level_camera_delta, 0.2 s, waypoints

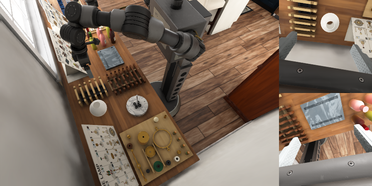R -321 661 993, 0 100 0, -37 0 93, 110. L -267 614 498, 0 100 0, 37 0 -93, 110. Base. Camera 1079, 0 87 49, 100 0 0

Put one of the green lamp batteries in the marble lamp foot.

R501500500500500500500 L502499500500500500500 B534502570
